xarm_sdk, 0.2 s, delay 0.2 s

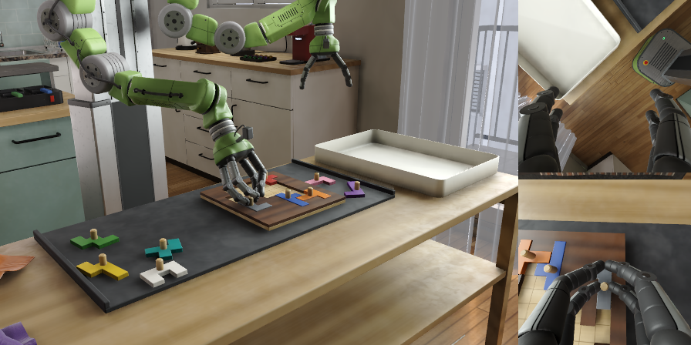R 533 -176 57, 58 -11 -81, -19 -98 -1, 0, tips 18 -6 146, 18 7 146, -18 12 147, -18 -13 147. L 400 408 216, 9 -7 -99, -85 -52 -4, 126, tips 18 74 147, 18 -74 147, -18 -74 147, -18 74 147. Base. Camera 1186 -1064 484, -55 77 -32, 82 58 -2
right.set_servo_cartesian([533.4, -176.5, 57.2, -179.3, -35.9, -11.6])
right.set_gripper_position(0)
right.move_thumb(18.4, -6.0, 146.2)
right.move_index(18.4, 7.2, 146.2)
right.move_middle(-18.4, 12.0, 147.1)
right.move_ring(-18.4, -13.0, 146.9)
left.set_servo_cartesian([400.4, 408.0, 215.8, -177.6, -6.5, -58.8])
left.set_gripper_position(850)
left.move_thumb(18.4, 74.0, 146.6)
left.move_index(18.4, -74.1, 146.5)
left.move_middle(-18.4, -74.1, 146.5)
left.move_ring(-18.4, 74.1, 146.5)
base.move(0.0, 0.0, 0.0)

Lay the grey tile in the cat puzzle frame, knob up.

right.set_servo_cartesian([533.4, -177.3, 66.2, -179.3, -35.9, -11.6])
right.set_gripper_position(211)
right.move_thumb(18.4, -23.6, 147.1)
right.move_index(18.4, 23.6, 146.8)
right.move_middle(-18.4, 24.2, 146.7)
right.move_ring(-18.4, -24.1, 146.5)
left.set_servo_cartesian([400.6, 407.9, 215.8, -177.6, -6.4, -58.8])
base.move(0.0, -0.1, 0.0)
